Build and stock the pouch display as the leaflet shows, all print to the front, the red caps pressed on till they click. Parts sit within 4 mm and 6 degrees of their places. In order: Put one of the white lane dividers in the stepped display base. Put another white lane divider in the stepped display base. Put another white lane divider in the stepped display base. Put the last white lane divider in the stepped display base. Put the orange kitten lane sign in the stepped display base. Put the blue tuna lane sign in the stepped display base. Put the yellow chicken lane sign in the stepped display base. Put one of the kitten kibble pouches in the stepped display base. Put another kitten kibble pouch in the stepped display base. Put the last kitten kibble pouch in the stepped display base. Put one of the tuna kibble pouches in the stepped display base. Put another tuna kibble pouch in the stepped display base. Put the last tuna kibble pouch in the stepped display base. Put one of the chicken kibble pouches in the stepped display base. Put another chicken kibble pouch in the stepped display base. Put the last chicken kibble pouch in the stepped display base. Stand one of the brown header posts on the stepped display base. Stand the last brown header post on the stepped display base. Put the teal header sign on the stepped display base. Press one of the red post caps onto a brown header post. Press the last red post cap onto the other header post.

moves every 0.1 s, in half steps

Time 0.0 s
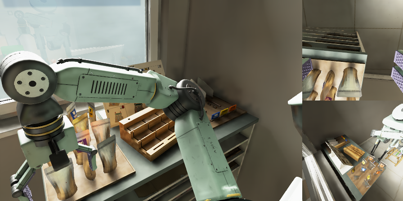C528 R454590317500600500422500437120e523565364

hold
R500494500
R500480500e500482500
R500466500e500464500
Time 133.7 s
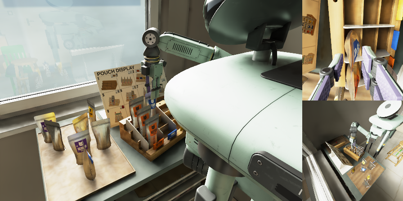C528 R501595440500600500571500430031e584563419

R477422471500476500500e466466500
R459436448500466500500e455466504
R442460430501458498500e449476512
R434486420501454498500e443486518
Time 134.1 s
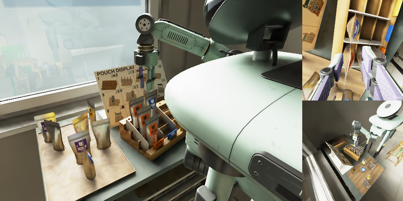C528 R494582431500600500585500447031e576557420

R430500417500454500500e441492519
R433512419499456502500e440496521
R433516419499456502500e436498520
R434522417500454500500e431500519
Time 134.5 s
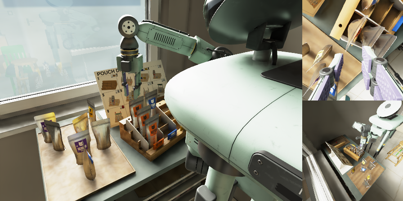C528 R480584414500600500597500476031e563555424

R433526419500456500500e425502517
R433528419499456502500e422502515
R434530420499456502500e419504513
R433530419499454502500
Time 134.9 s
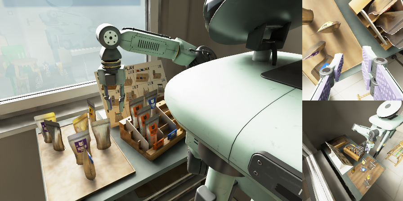C528 R466589397500600501600500508031e547555427

R434530420499456502500e394532517
R434534420500454500500
R436534421500456500500
R438534425499460502500
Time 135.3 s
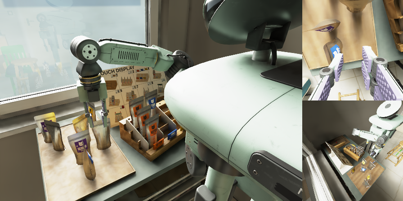C528 R453596381500600501592499539031e525560428

R445534433499468502500e422512485
R461530455499480502500e448506487
R476524472e471504492
R490512490499498502500
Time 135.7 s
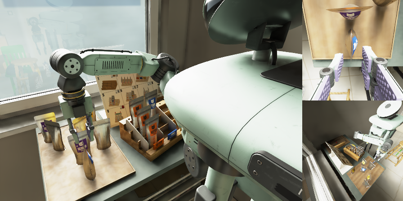C528 R445602370500600500585500553031e513562425

hold
hold
R502500501
hold
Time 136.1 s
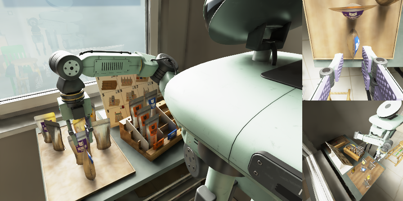C528 R444602370500600500584500554031e513562425

hold
R500514503
R500530503
R499548504
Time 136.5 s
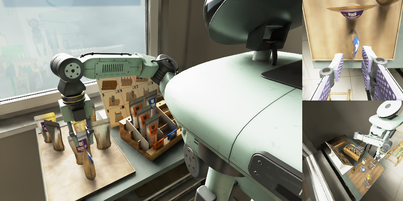C528 R445605370500600500584500554031e513564426

R499556502e502522511
R500562500e502522511
R500556500e500522510
R500542500e500518507
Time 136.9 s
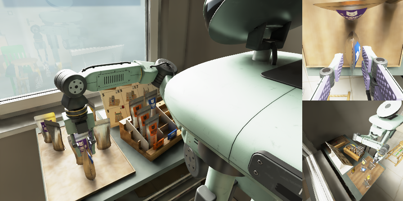C528 R444616370500600500584500553031e513569428

R500528500
R500512500
hold
hold
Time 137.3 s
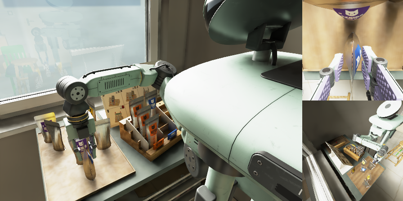C528 R444621370500600500584500554031e512571429

R500500500500500500482
hold
hold
hold
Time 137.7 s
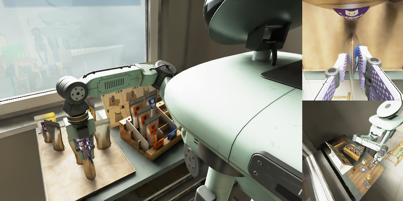C528 R444621370500600500584500554016e512571429

hold
hold
hold
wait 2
R500492500
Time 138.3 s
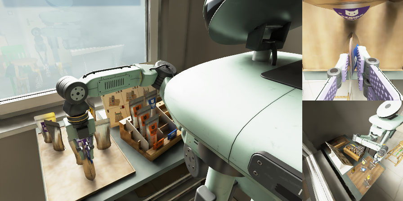C528 R444621370500600500584500554014e512571429

R506484502
R530472510
R561464518e559490514
R588462525e585492520
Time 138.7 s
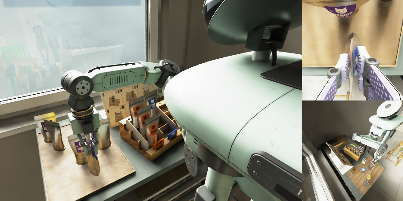C528 R450616372499600500584501554014e518569430

R602466527e599498520
R608470529e605510519
R609472530e607516513
R612472532500510497500e614516506
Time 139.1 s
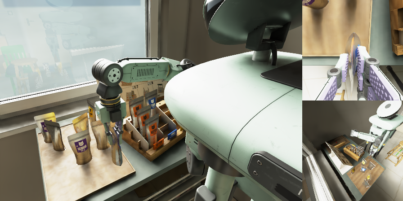C528 R472609378499600500584501553014e540571434

R611474531500522497500e618512497
R614474531500534497500e631506484
R612474530498542499500e652486457
R612476530500548497500e658486442
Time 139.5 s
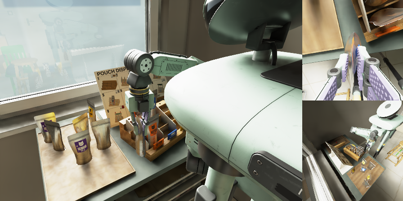C528 R494604385498600500594502535014e567572431

R612474530500548497500e656490425
R614476531500548497500e649500411
R614474534498548499500e648500388
R611474538498548499500e638492365
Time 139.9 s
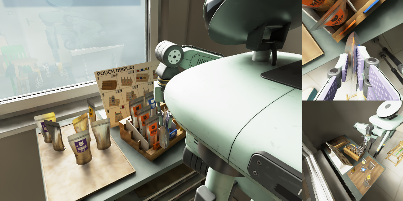C528 R517599391499600500600501502014e598571414

R599472547498548499500e610486362
R574474569500548497500e571470379
R544478589500550497500e529462422
R494486597500548497500e484458491
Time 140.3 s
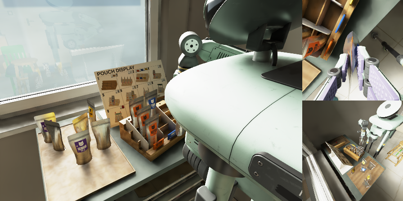C528 R532594404499600500595501469014e615567391

R451492595501548498500e451468553
R422500589501548498500e431482588
R416504588503548500500e424492591
R423512578502540501500
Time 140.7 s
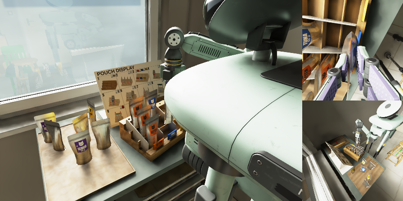C528 R519593422500600499580499440014e602563404

R435518566502530501500
R457524543
R477526521
R492518507503502502500
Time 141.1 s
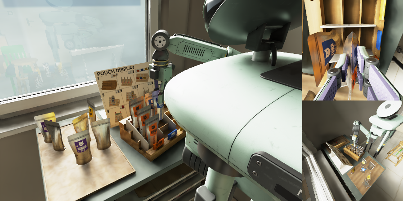C528 R510597431500600499571499430014e594562412

hold
hold
hold
R500510503500498500500
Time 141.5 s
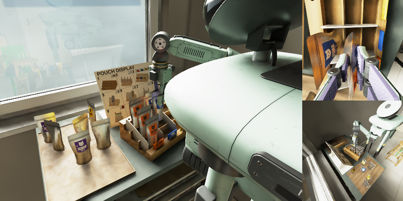C528 R510599431499600500571501429014e595562412

R500520503500496497500e500504503
R500532500e502508504
R500538500e504512505
R500540500500498500500e506516505
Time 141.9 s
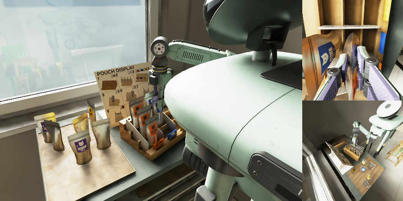C528 R510605432501600500572499430014e595564413

R500534500
R500524500
R500516500500500500517
hold
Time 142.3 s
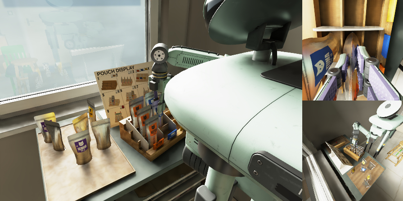C528 R510610432501600500572499431014e596567413

hold
hold
hold
hold
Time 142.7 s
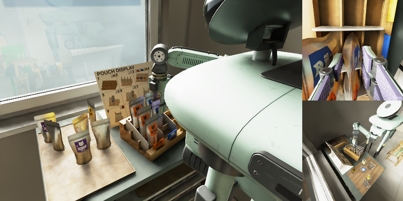C528 R510610432501600500572499431031e596567413

hold
R500492500500502500500
R500484500500504500500
R500480500
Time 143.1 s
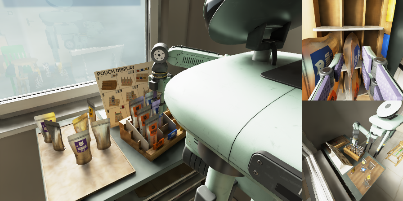C528 R510609432501600500571499430031e596566413

R500484500502502501500
hold
hold
R500500500
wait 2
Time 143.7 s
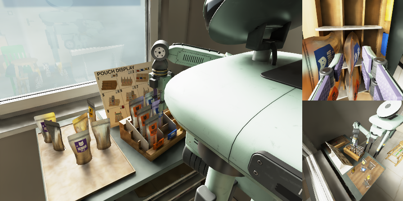C528 R510607432500600500571500429031e596566413

R500494500
R500484500
R500470500e495482494
R498452499e491474491
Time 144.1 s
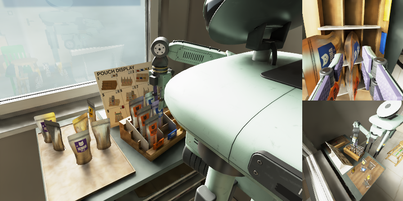C528 R510602432500600500571500429031e595564412

R491426499500498500500e480470497
R481410496500496500500e462486522
R459410492500494500500
R435422487498492499500
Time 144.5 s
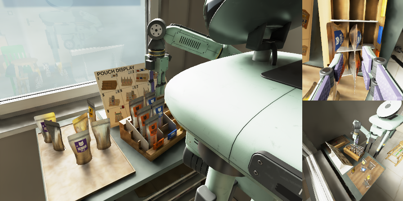C528 R506587431500600500573501431031e588560415

R413448484498492499500
R401472480500492500500
R391494480502490501500e402492540
R392510478502490501500
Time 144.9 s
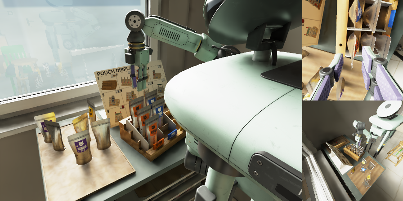C528 R484580426500600500577500437031e570553421

R390524477500490500500
R395528481500492500500
R394532479500492503500e399524530
R397536479500492503500
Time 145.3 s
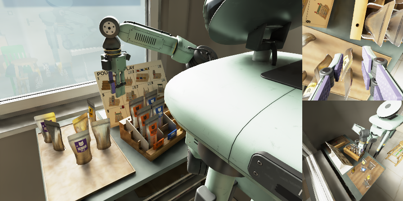C528 R463585422500600500581500441031e549555426

R395540478500492503500
R397538482502492501500
R400538481502492501500e410512498
R398542480500492503500e410514494
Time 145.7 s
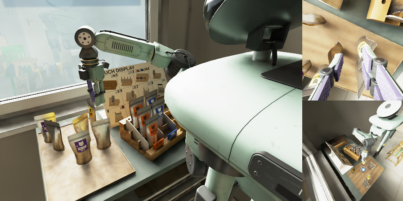C528 R442593417501600500584499446031e529559428

R403544481500492503500e413518491
R413544484500492503500e424520489
R438536490
R463528493
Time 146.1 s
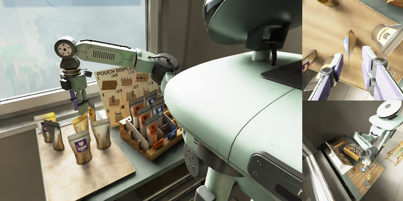C528 R426601414500600500586500450031e514562426

R484514498
hold
R499500502500500500500
hold
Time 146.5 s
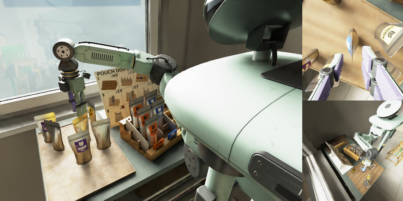C528 R425602414500600500586500450031e512564426

hold
R502516501
R503532502
R502548504
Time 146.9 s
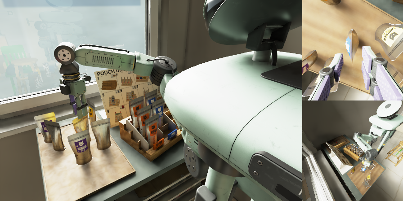C528 R425606414500600500586500450031e512565427

R500558503e508522513
R500562500e506522512
R500558500e505522511
R500544500
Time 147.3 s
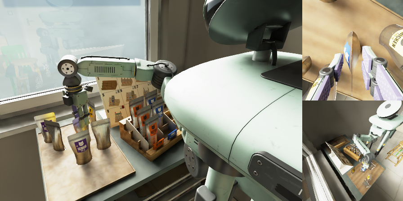C528 R425618415500600500586500450031e513570429

R500528500
R500514500
R500504500
hold
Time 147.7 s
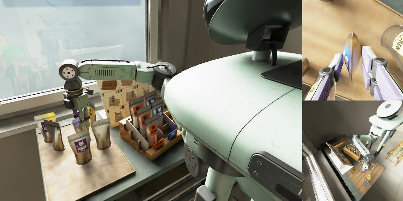C528 R425621415500600500586500450031e514572430

R500500500500500500482
hold
hold
hold
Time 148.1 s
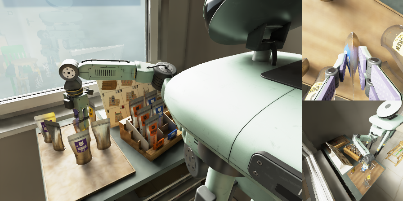C528 R425621415500600500586500450017e514572430

hold
hold
hold
hold
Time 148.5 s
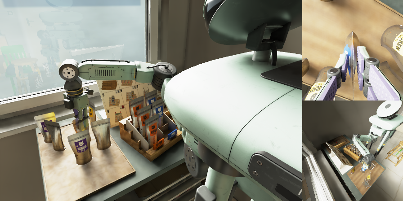C528 R425621415500600500586500450014e514572430

R500492500
R500478500
R500450500500506500500
R500426500500516500500e496460482
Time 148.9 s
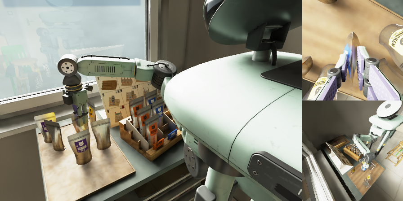C528 R425614415500600500585500447014e513570429

R501410498500532500500e498448476
R503406500500546500500e497446473
R508410496500554500500e499456477
R516414492500554500500e502472484
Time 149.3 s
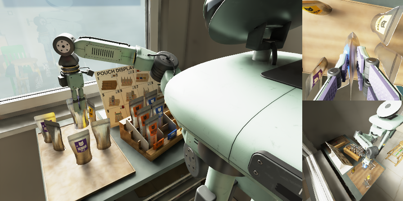C528 R426596414499600500564500423014e513560424

R532422484500554500500
R545430479500554500500
R559444474500554500500e540476499
R567454469498554499500e548486505
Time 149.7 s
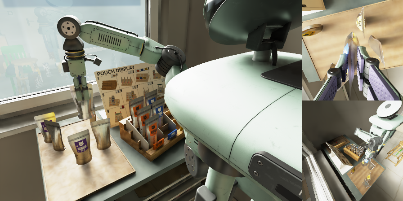C528 R436582409499600501530501405014e519554423

R574468467498554499500e554488507
R576476464498552499500e556494508
R579484463498552499500e560494506
R580488464498554499500e567488499
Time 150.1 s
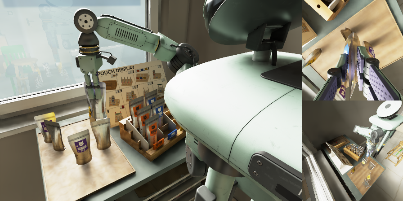C528 R452577402499600501493500400014e531552424

R580494464498554499500e562496503
R583498461498554499500e563500502
R580502462497554498500e563502502
R579504463497554498500e560506502
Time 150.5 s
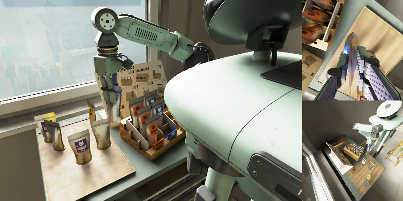C528 R468577395499600501455500411014e545552425

R580506462498554499500e565504495
R581508463498554499500e574498487
R581508463498554499500e567504489
R581508463497554498500e567508489
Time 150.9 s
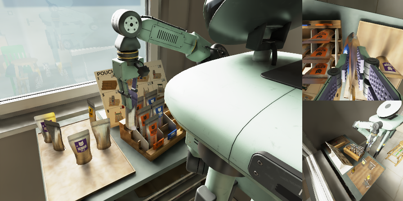C528 R485578387499600501425500434014e559552423

R580512464497554498500e574504480
R581512467498554499500e588496465
R583512471499554502500
R585514478499554502500
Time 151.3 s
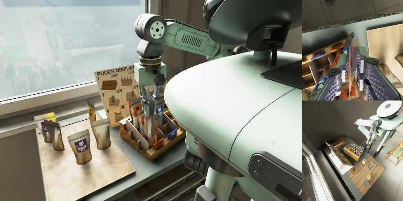C528 R502581381498600501406499467014e577553417

R584516497500552503500
R579520518503554502500
R560522544503554502500
R541522567502554504500
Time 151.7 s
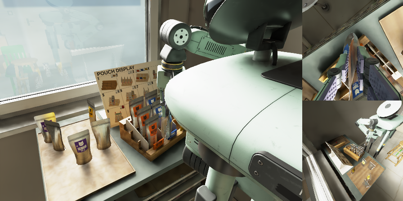C528 R516585386497600504400496505014e596559408

R521520580500552503500
R511520587500554500500e525516486
R504522587498554499500e512508494
R502526586496554499500
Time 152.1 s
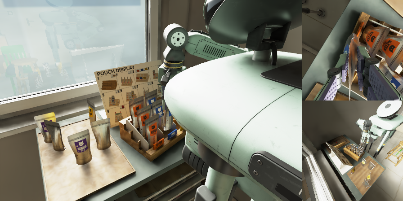C528 R518589403498600504409496541014e603563404

R502532586496552499500
R502538586496552499500e502506501
R501548573496538499500e502506501
R501558560498526499500
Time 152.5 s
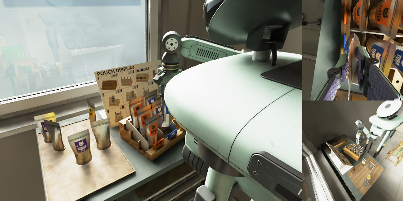C528 R518597418499600500425500567014e604563404

R501552536500514500500
R499538514
R498520503
hold
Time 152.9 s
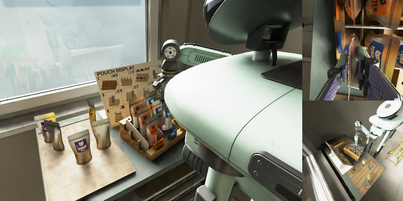C528 R518605422499600500430500571014e604566404

hold
R500500500
R500502500
R502510501500496500500
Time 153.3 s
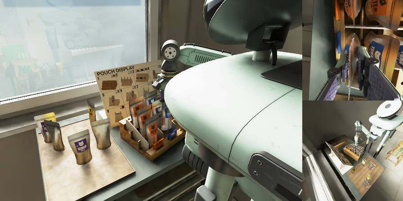C528 R518605422499600500429500571014e604566404

R503520500497492500500
R503530500496492502500
R500538500496494502500
R500538500
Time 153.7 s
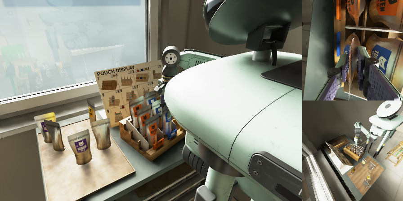C528 R519611423499600498426500567014e606570406

R500534500500498500500
R500524500
R500516500500500500517
R500508500
